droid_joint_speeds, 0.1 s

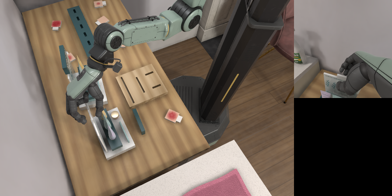R joints -44 13 99 13 -65 24, 467 493 233, -19 45 -87, 88 47 6, 32, tips 20 31 149, 30 81 150, 8 82 150, -13 48 79. Torso joints 796. Base. Camera 249 795 934, 5 -48 -88, -100 -10 0

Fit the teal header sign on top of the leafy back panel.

[-0.01, 0.05, 0.23, -0.03, -0.28, 0.07, 0.72, 0.000, 0.000, 0.000, 0.000, 0.000, 0.000, 0.000, 0.000, 0.000, 0.000, 0.000, 0.000, 0.000, 0.000, 0.000, 0.00]
